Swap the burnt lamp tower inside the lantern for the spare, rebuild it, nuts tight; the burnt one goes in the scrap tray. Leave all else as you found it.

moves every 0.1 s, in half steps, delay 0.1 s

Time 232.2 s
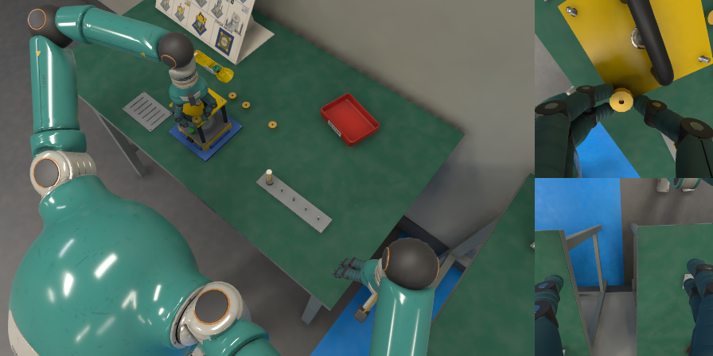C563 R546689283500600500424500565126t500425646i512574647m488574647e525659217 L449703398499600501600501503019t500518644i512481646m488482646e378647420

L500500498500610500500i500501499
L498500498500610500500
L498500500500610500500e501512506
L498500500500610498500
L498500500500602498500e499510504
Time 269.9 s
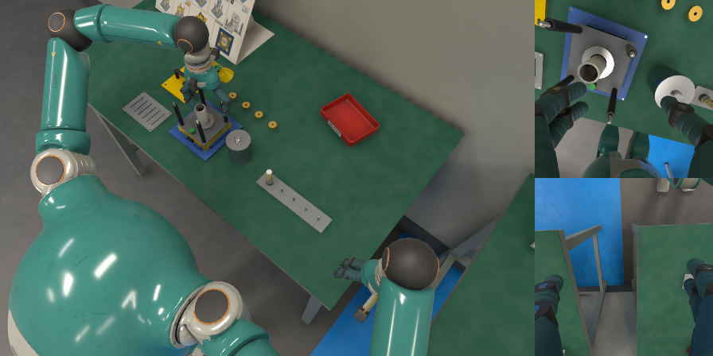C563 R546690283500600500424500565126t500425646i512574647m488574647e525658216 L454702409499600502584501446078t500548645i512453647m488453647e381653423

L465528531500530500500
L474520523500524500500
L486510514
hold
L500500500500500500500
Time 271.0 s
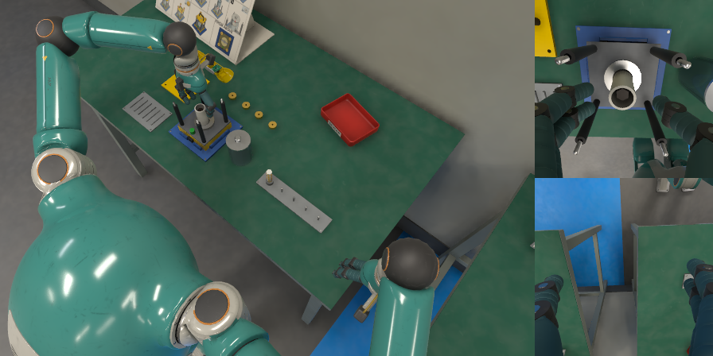C563 R546689283500600500424500565126t500425646i512574647m488574647e525658216 L448713414499600501574501432054t500536646i512465647m488465647e374658424

L500520498t500488500i500512500m500512500
Lt500488500i500513500m500513500
Lt500488500i500513500m500513500
Lt500491500m500509500
Lt500495499i500504499m500504499
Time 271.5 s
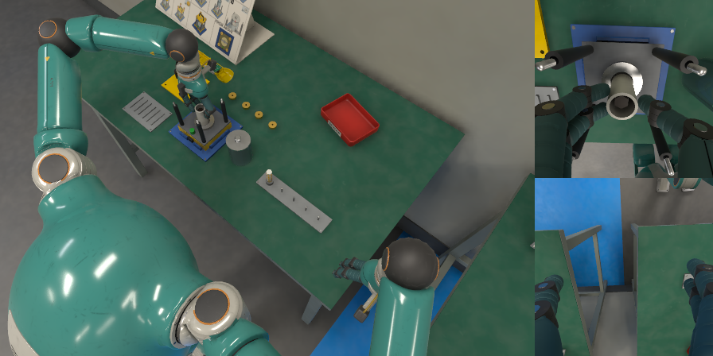C563 R546689283500600500424500565126t500425646i512574647m488574647e525658216 L448715414499600501574501432025t500522646i512480647m488480647e374659424

Lt500491496i500507497m500507497
Lt500485493i500511495m500511495
Lt500485494
Lt500485495i500512496m500511496
Lt500488496i500510497m500510497
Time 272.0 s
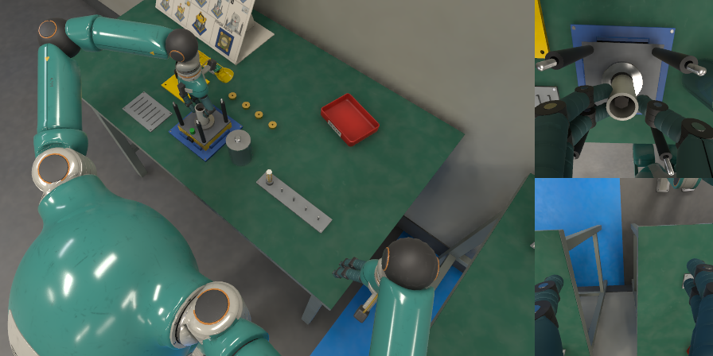C563 R546689283500600500424500565126t500425646i512574647m488574647e525658216 L448715414499600501574501432022t500520645i512480646m488481646e374659424

L500496500t500490497i500509498m500508498
L500480500
L500458500
L500432500i500509497e503472490
L500412500e508464487
L499408506
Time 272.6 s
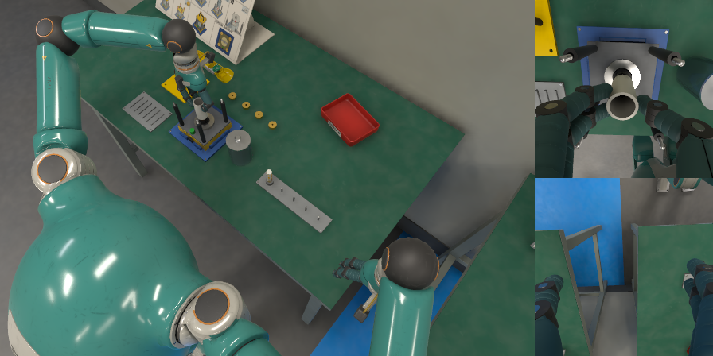C563 R546689283500600500424500565126t500425646i512574647m488574647e525658217 L448703415500600501574501433022t500520645i512480647m488481647e375654423

L502414516
L506432531t500489496
L507452550t500488496i500510497m500509497
L510476572t500487496
L513498589
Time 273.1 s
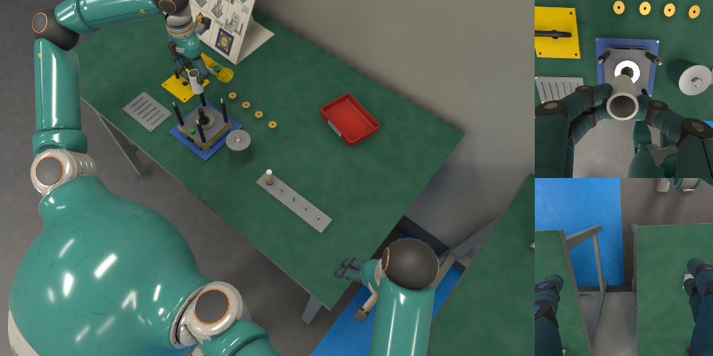C563 R546689283500600500424500565126t500425646i512574647m488574647e525658217 L449684423499600501574501433022t500520645i512480647m488481646e379650422

L515520593t500487495i500511496m500510496e521510505
L513538589t500485494i500512495m500511496e519516507
L512554572e513522508
L510568558i500512496
L506572539
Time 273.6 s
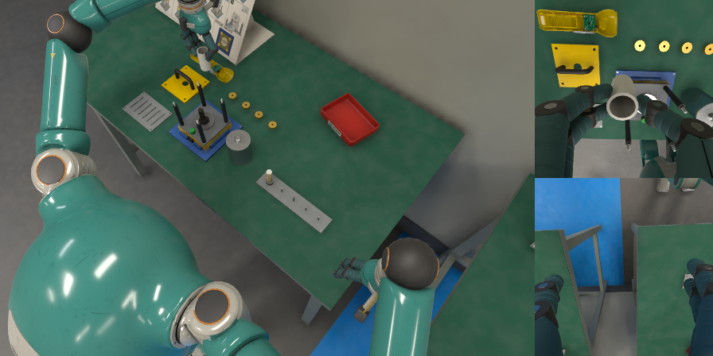C563 R546690283500600500424500565126t500425646i512574647m488574647e525659217 L452695447498600501574502433022t500520645i512481646m488481646e384655424

L503576523
L501576510
L501574504t500490497i500509498m500507498
L502572500
L500570500
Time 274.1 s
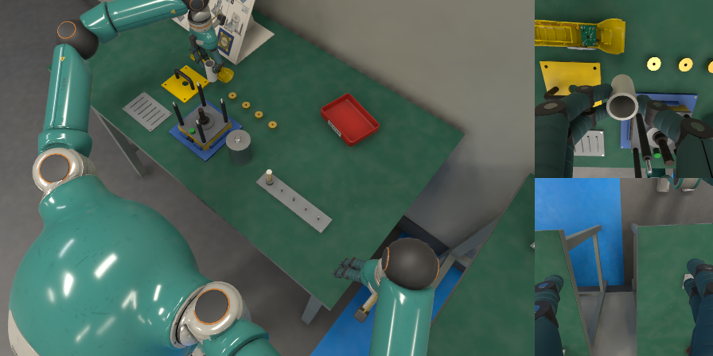C563 R546689283500600500424500565126t500425646i512574647m488574647e525659217 L453714450498600501574502432022t500520645i512480647m488481646e382663426

L500558500i500509497
L500540500e498506502
L500520500e496500499
hold
hold
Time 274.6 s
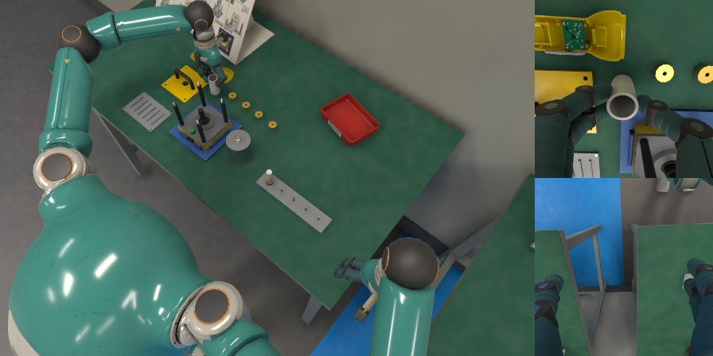C563 R546690283500600500424500565126t500425646i512574647m488574647e525659217 L453725450499600501574502432022t500520645i512480647m488481646e382666427

L500500500
hold
L500504500
L500508500
L500510500
L500510500
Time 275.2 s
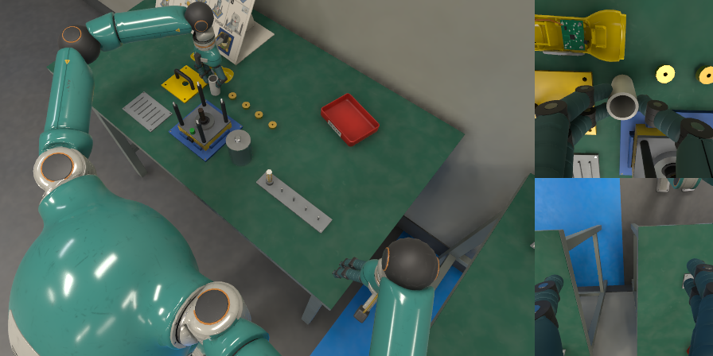C563 R546689283500600500424500565126t500425646i512574647m488574647e525659217 L453726450499600501574502432022t500520645i512480647m488481646e382667427

L500510500
L500500500t500488496i500510497m500509498
L500498500
hold
Lm500509497
